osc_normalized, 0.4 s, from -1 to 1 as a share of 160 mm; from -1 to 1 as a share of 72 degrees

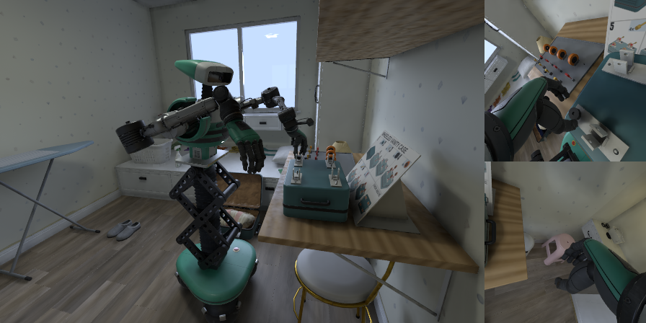R 423 -491 1116, 1 1 -100, 82 -57 0, 42, tips 15 18 125, 21 75 125, 4 76 125, -12 76 122, -28 78 109. L 503 5 1019, -1 -1 -100, -35 -94 1, 50, tips 17 -11 125, 24 -75 125, 6 -76 125, -10 -40 66, -22 -39 59. Base. Camera 632 -1106 1336, -34 89 -30, 94 35 -4

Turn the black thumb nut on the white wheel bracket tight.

[0.000, 0.000, 0.000, 0.000, 0.000, 0.000, 0.12, 0.000, 0.000, 0.000, 0.000, 0.000, 0.000, 0.000, 0.000, 0.000, 0.000, 0.000, 0.000, 0.000, 0.000, 0.000, 0.108, 0.095, -0.003, 0.000, 0.000, 0.000, 0.16, -0.008, -0.034, 0.000, 0.000, 0.000, 0.000, 0.000, 0.000, 0.000, 0.000, 0.000, 0.000, 0.000, 0.000, 0.000, -0.002, -0.001, 0.000]
